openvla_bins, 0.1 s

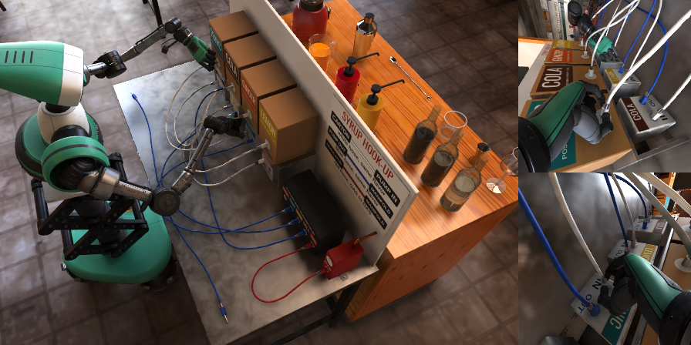R -68 -157 1714, 71 34 61, -35 -58 73, 2, tips 16 35 106, 19 59 108, 6 45 62, -10 44 56, -22 42 51. L -189 -455 1758, 64 23 73, -36 -75 55, 3, tips 19 -34 106, 21 -59 107, 6 -45 62, -10 -43 56, -22 -42 51. Base. Camera 2192, 0 -56 -83

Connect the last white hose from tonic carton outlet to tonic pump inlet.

128 128 128 128 128 128 0 128 128 128 128 128 128 128 128 128 128 128 128 128 128 128 128 128 128 128 128 128 0 128 126 127 128 129 127 128 128 128 128 128 128 128 128 128 128 128 128
